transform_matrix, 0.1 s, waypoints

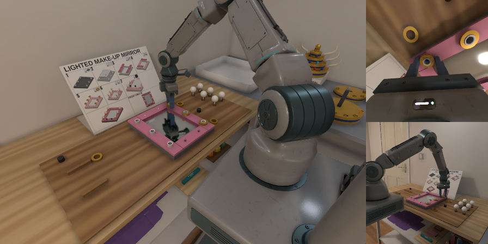R 589 -178 51, 1 0 -100, -87 50 -1, 42. Base. Camera 19 410 534, 52 -62 -59, -77 -64 0
matrix: -0.495 -0.869 0.007 0.589 -0.869 0.495 0.000 -0.178 -0.003 -0.006 -1.000 0.051; gripper: 0.042
base: 0.000 0.000 0.000

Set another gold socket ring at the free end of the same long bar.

matrix: -0.485 -0.874 0.008 0.589 -0.874 0.485 0.000 -0.178 -0.004 -0.007 -1.000 0.051; gripper: 0.054
